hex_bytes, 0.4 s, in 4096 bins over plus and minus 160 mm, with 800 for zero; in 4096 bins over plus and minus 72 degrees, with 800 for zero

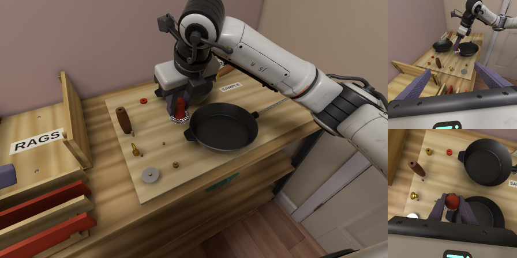R -43 328 399, -21 92 33, 84 0 54, 36. L -272 192 147, 54 46 70, 81 -5 -59, 128. Head -16 46. Camera 444, 0 72 69, 100 0 0

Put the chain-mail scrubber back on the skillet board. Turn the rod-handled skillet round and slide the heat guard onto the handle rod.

8985E19C9800804801CB8800800800800800800000800800
